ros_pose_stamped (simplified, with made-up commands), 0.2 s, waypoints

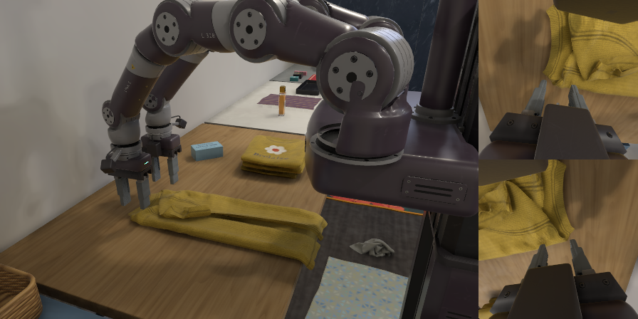R 559 -73 53, -4 1 -100, 100 -1 -4, 46. L 558 68 55, -3 0 -100, -100 1 3, 46. Base. Camera 49 708 504, 32 -86 -40, -94 -35 0
right_pose: {position: {x: 0.5588, y: -0.0729, z: 0.0535}, orientation: {x: -0.709, y: -0.705, z: 0.011, w: 0.014}}
right_gripper: {position: 0.0462}
left_pose: {position: {x: 0.5582, y: 0.0683, z: 0.0549}, orientation: {x: 0.702, y: -0.712, z: -0.011, w: 0.009}}
left_gripper: {position: 0.0457}
base: {forward: 0.0000, left: 0.0000, turn_left: 0.000}

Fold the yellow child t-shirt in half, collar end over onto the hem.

right_pose: {position: {x: 0.5576, y: -0.0716, z: 0.0522}, orientation: {x: -0.709, y: -0.705, z: 0.010, w: 0.012}}
left_pose: {position: {x: 0.5582, y: 0.0683, z: 0.0545}, orientation: {x: 0.702, y: -0.712, z: -0.009, w: 0.007}}
base: {forward: 0.0005, left: 0.0004, turn_left: -0.001}
